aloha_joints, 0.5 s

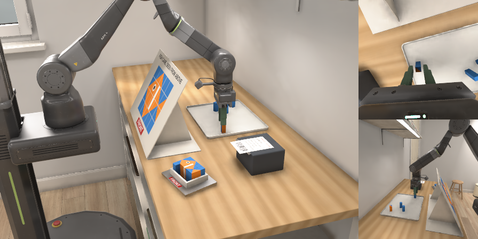R joints 8 55 73 0 51 2, 625 -149 56, 0 -1 -100, 18 98 0, 26. Torso joints 478. Base. Camera 163 -1298 650, 23 87 -43, 96 -27 -3
[0.144, 0.969, 1.272, -0.006, 0.894, 0.041, 0.24, 0.478, 0.000, 0.000, 0.000]

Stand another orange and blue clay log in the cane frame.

[0.144, 0.974, 1.272, -0.006, 0.889, 0.041, 0.12, 0.478, 0.000, 0.000, 0.000]
